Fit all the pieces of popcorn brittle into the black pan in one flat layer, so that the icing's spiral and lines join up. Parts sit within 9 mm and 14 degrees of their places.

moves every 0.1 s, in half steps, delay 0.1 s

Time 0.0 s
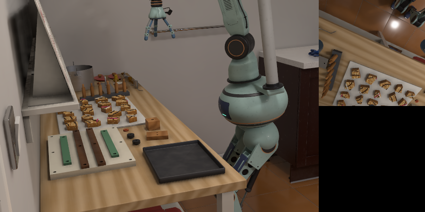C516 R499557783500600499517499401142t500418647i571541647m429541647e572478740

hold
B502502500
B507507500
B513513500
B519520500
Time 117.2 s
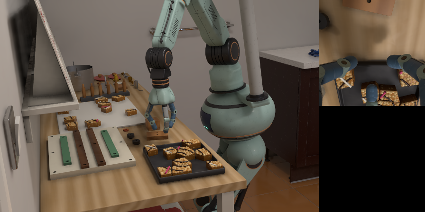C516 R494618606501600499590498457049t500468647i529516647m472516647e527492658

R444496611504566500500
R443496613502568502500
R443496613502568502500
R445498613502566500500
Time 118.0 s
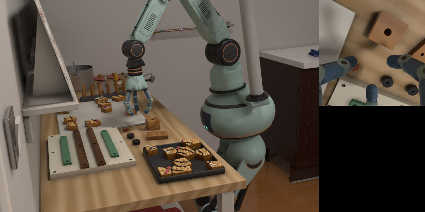C516 R470617656501600499508499400050t500468647i529516647m471516647e521489680

R445500613502566500500
R445500615502568500500
R443502615502568502500
R441502614502568502500
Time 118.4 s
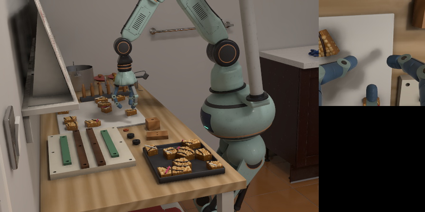C516 R458616681501600499457500410050t500468647i529516647m471516647e515491689

R443502613502568500500
R443502613502568500500
R445504613502566502500
R445504613504566502500
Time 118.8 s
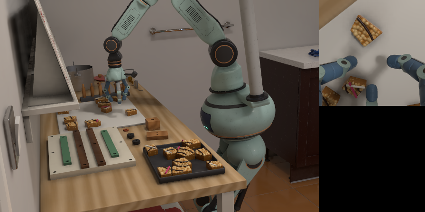C516 R445617706501600499418500443050t500468647i529516647m471516647e507497699

R445506613502568502500
R445506613502568502500
R445506613502568502500
R444508611502566502500
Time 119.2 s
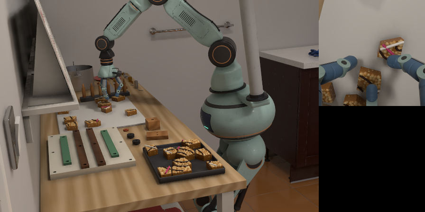C516 R433618731501600500400501492050t500468647i529516647m471516647e499507711

R451510600502560502500
R458510587502552502500
R466508570502542502500
R472506554500532502500
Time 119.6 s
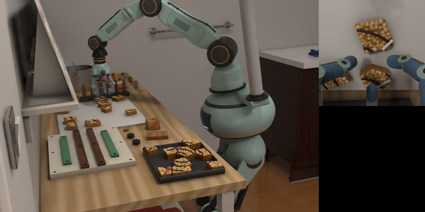C516 R423620752501600500406501534050t500468647i529516647m471516647e492519722

R482506536500522500500
R488504521502514500500
R493502511
hold
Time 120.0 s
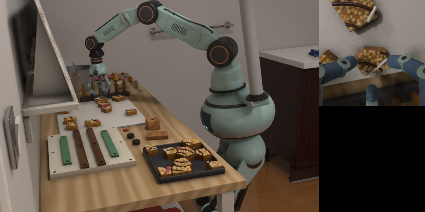C516 R419621759501600500413501549050t500468647i529516647m471516647e490524725

hold
hold
R502506498t500491500i507505500m493504500
R502514498498500502500
R502518496498498502500
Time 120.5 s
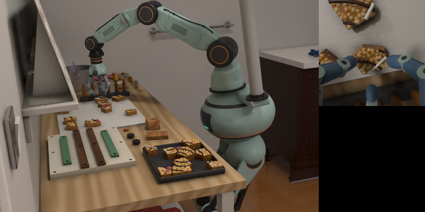C516 R419622759500600500413500548057t500463647i532518647m469518647e490524725

R502518498i503501499
R502526498i501500499
R500532500
R500524500
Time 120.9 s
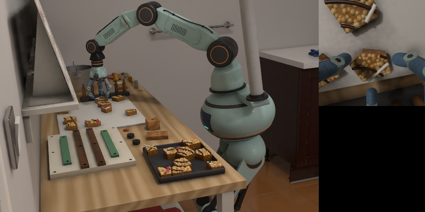C516 R419627758500600500412500548066t500459647i536520647m465520647e489526725

R500514500
hold
hold
hold
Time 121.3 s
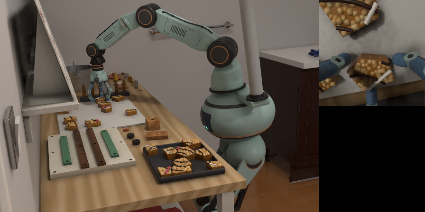C516 R419630758500600500412500548066t500459647i536520646m465520647e489527725

Rt500506499i496498500m505497499
hold
Ri496498500m505497500
Rt500504500i496498500m503498500
R500494500t500501500i498499500m502499500
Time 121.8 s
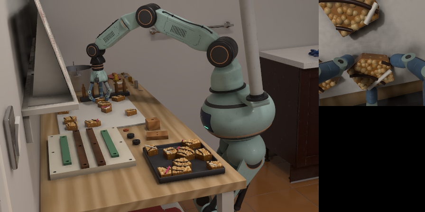C516 R419630758500600500412500548058t500464646i533519646m468518647e489527725

R500486500t500502500i496498499m504498499
R500474500i497498499
R502466496
R511468477500496500500m503498499
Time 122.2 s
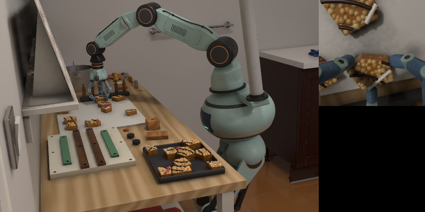C516 R419626758500600500412500548056t500464647i532518646m469518647e490524725

R523476453500490498500t500503499
R532482432500484498500
R541488417500482500500
R549490402500480500500
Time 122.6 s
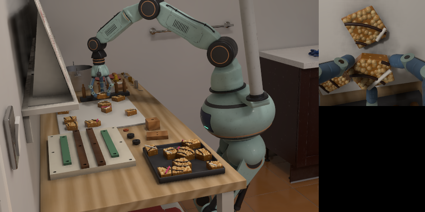C516 R425621747500600500408500540056t500464646i532518646m469518646e495513717

R554490393498476500500
R554492391498476498500
R556492389500476498500
R555494387500476498500
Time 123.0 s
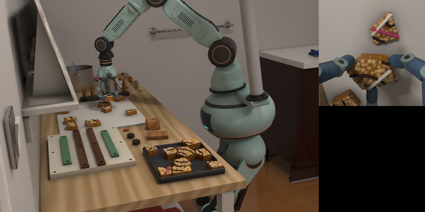C516 R437619723500600500403500523056t500464646i532518646m469518646e503501704

R554494389498476498500
R554496391498476498500
R554496391498476500500
R556496389498476500500
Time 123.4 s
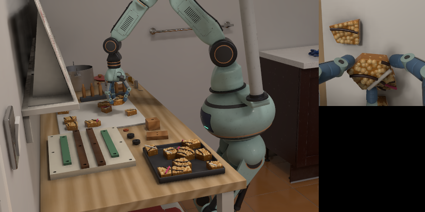C516 R449618699500600500400500505056t500464646i532518646m469518646e511493694

R555496387498476498500
R554498389500476498500
R554498389500476498500
R555498387498476498500
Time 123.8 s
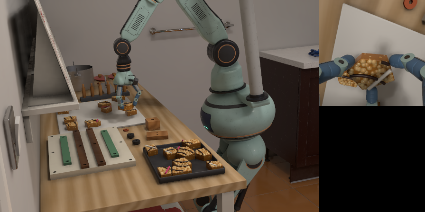C516 R462617674500600501401500486056t500464646i532518646m469518646e519489684

R556498389498476498500
R556498389498476500500
R554500389498476500500
R553500387498476498500
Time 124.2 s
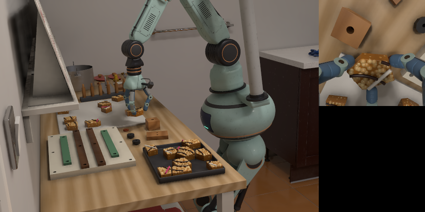C516 R474617650499600501405499468056t500464646i532518646m469518646e524488675

R553500387498476498500m502497499
R555500387498476498500
R556500389498476498500
R555500387498476498500
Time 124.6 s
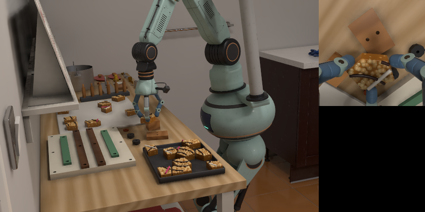C516 R487617625500600500413500451056t500464646i532518646m469517646e527489665

R555502387498476498500
R553502387498476500500
R553502387498476500500
R555502387498476498500
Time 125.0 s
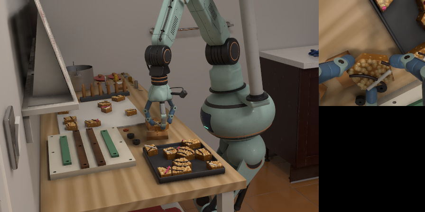C516 R499617601499600500424500435056t500464646i532518646m468517646e530494652

R554504389498476498500
R555506387498476500500
R554506391498478500500
R551506400500480498500
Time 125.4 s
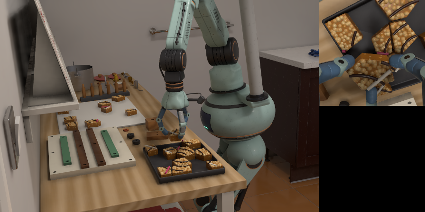C516 R511618576499600500437500422056t500464646i532518646m468517646e535502637

R543506415500482498500
R534504430498484500500
R526504447498488500500
R518504464498492500500
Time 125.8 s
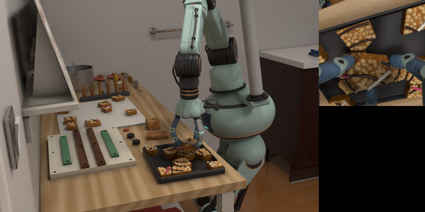C516 R520619558500600500448500415056t500464646i532518646m468517646e538510628

R511504477
R505502489498498500500
hold
hold
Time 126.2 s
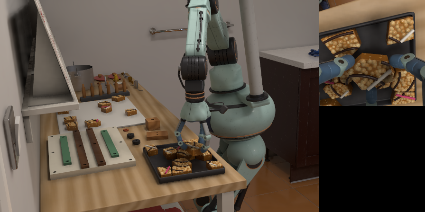C516 R522620554500600500450500413056t500464646i532518646m468517646e539511626

R498512502500496500500
R498524502500494500500
R498526500
R500520500i499498500m503499500
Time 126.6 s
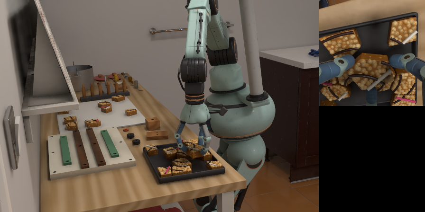C516 R522623554500600499453499412056t500464646i532518646m468517646e539513625

R500514502
R500510502
R498506500
R498506500
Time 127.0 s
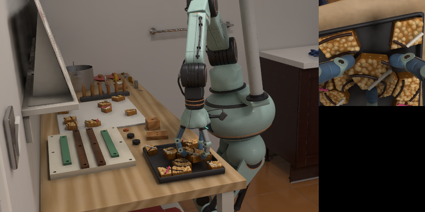C516 R522626555500600499453499412056t500464646i532518647m469518647e538514624

R500504502500502500500
hold
hold
Rm503497499
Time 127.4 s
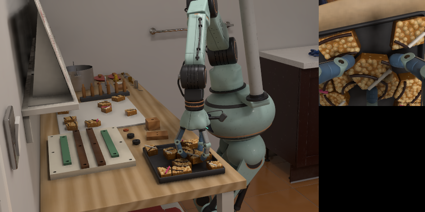C516 R522627555500600499452499412056t500464646i532518647m469518647e538514624

Rt500502499i498499499m502498499
Rt500501500i499500500m501499500
Rt500499500i501501500m499501500
Rt500497500i503502500m497502500
Rt500496500i504502500m497502500
Rt500497500i502501500m497502500
Rm498501500
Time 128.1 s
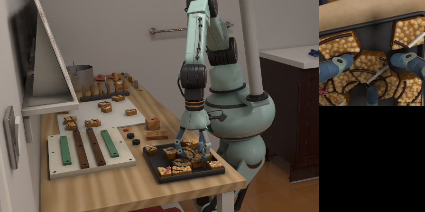C516 R522626555500600499452499412063t500461646i535520647m467520647e538514624

hold
R500498500
R500490500i500501500
R498482502
R492478519500502500500
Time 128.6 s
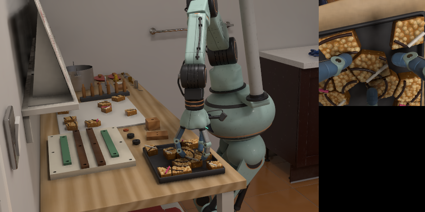C516 R522625555500600499452499412065t500460646i535520647m465520647e538513625

R484478538500506500500t500499500
R475480561500512500500
R469484580502516500500
R463486597502518500500
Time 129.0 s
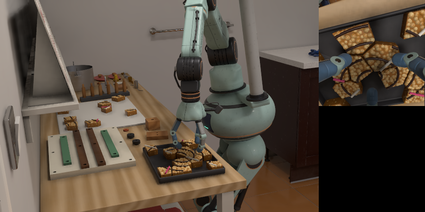C516 R518621565500600499446499416065t500459646i535521647m465520647e536505634

R456488610500520500500
R455490614500522498500
R457492614502522498500
R457494614502520500500
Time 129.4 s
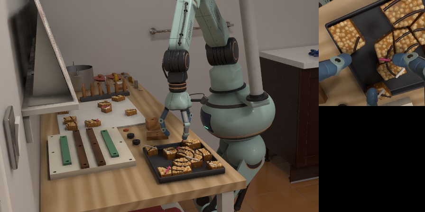C516 R508618589500600499434499425065t500459646i535521647m465520647e532495649

R455496616502520502500
R455496616502522500500
R455496614502522500500
R455496614502522500500
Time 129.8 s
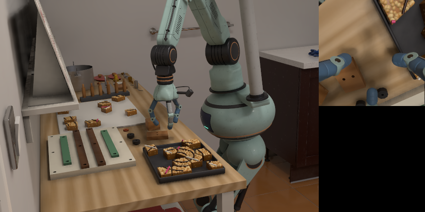C516 R499617615500600499422499437065t500459646i535521647m465520647e530488663

R455496614504522500500
R455498614504520502500
R455498614502520502500
R455498616502522500500
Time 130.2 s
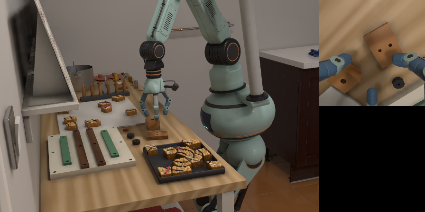C516 R489617640500600499413500450065t500459646i535521647m465520647e529485675

R455500616502522500500
R455500614502522500500
R453500616502520502500
R453500616504520502500
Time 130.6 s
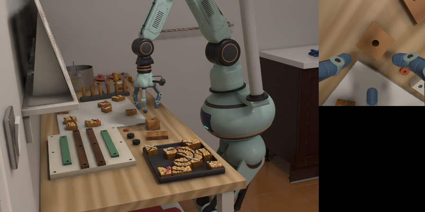C516 R479616665501600499406500466065t500459646i535521647m465520647e527484685

R455502614504522500500
R453502616502522500500
R453502618502522500500
R455502616504520500500
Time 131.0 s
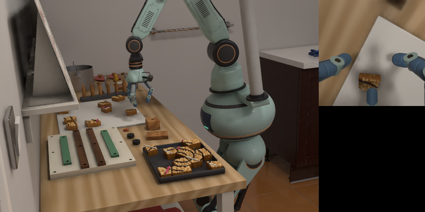C516 R469617691501600499402500482065t500459646i535521647m465520647e522486693

R453504616504520502500
R453504616502522502500
R453504616502522500500
R453506616502522500500
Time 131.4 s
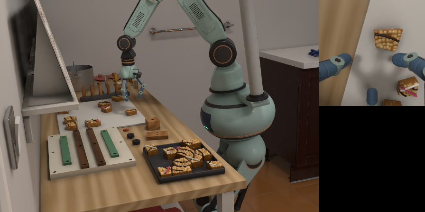C516 R460617716500600499400500498065t500459646i535521647m465520647e515491703

R453506616502522502500
R455506614502520502500
R456508612502520500500
R460510603502520500500
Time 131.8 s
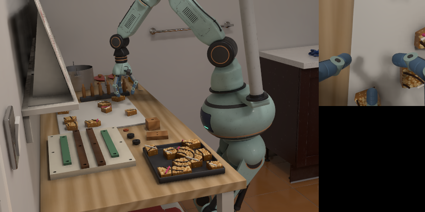C516 R450618741501600499401501514065t500459646i535521647m465520647e507500715

R464510591502516502500
R470508572502512502500
R478506555502510500500
R484506538502508500500
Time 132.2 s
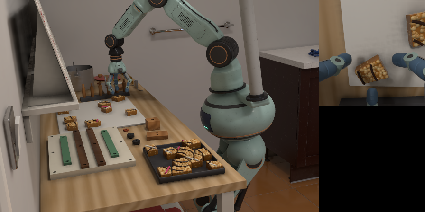C516 R442620760501600500403501526065t500459646i535521647m465521647e502508724

R491504523
R495502511502502502500
hold
R500500500
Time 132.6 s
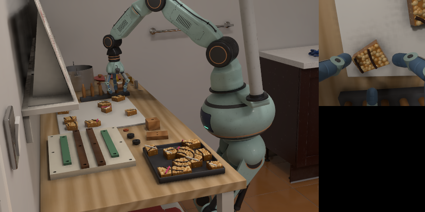C516 R441621764500600500404500529065t500459646i535521647m465520647e501510726

R500500500500500500500
Rt500504500i497498500m503498500
R502506498t500503500i496497499m504497499
R502514498t500504500i497498500m503498500
R502518498498500500500i496498499m504498499
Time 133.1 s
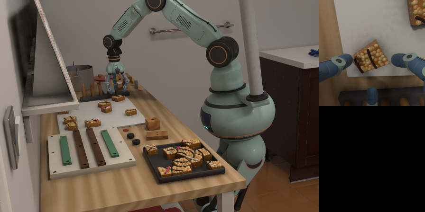C516 R441622764500600501404500529059t500462646i533519646m468519646e501510726

R502516496t500499500i500500501m499500500
R502518498t500500501m499500500
R502520500
R500522500t500501500
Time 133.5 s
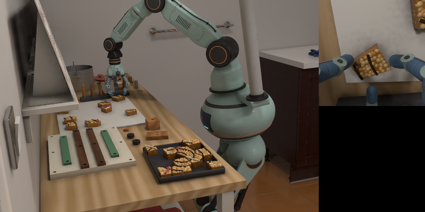C516 R441626764500600500404500529058t500462647i532519647m468518646e500512727

R500522500
R500518500
R500510500
R500504500
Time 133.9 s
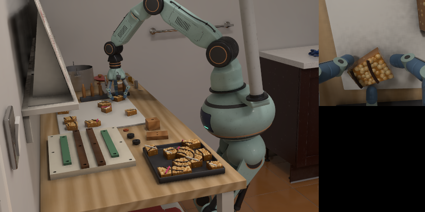C516 R441630764500600500404501529058t500463647i532519647m468518646e498514728

hold
hold
Rt500505500i495497499m504498500
hold
Rt500505500i495497500
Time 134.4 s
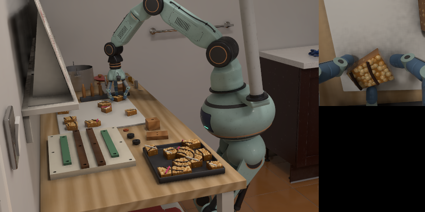C516 R441630764500600500404500529054t500466647i530518647m470517646e498514728

Rt500505500i496498500m503498500
Ri497498500m503498500
Rt500501500i499499500m500500501
Rt500502499i496497499m503498499
hold
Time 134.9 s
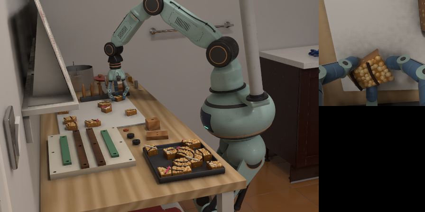C516 R441630764500600500404500529047t500469647i527516647m472516647e498514728

Rt500504499i495497499m505497499
hold
Rm504498499
R500494500
R500486500
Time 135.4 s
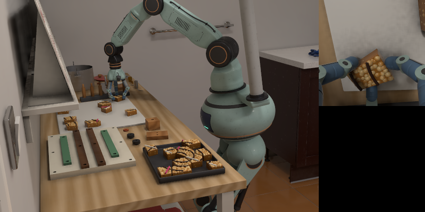C516 R441630764500600500404500529045t500470647i526515647m472516647e498514727

R500476500
R502468496
R505466475500492500500
R513472452500482500500
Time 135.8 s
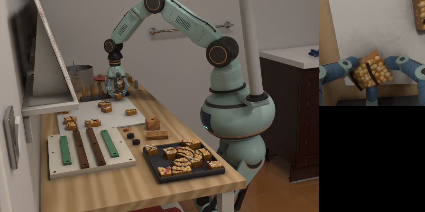C516 R441624763500600500404500528045t500470647i526515647m472516646e501509725

R518478427500474500500
R522484411500468500500
R524488397500464500500
R529488384498458500500
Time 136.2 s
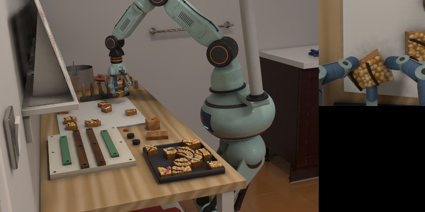C516 R446620746500600500400500507045t500470647i526515647m472516646e506500714

R531490382498458498500
R531492382500458498500
R529494382500456500500
R529496382498456500500
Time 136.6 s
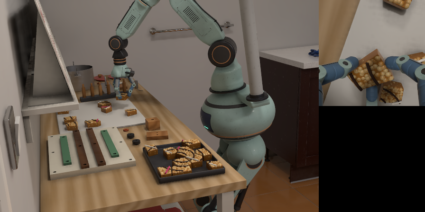C516 R453618719500600501403500474045t500470647i526515647m473516646e512493702

R530496380498458498500
R530496380498458498500
R528496380498456498500
R528496380498456498500
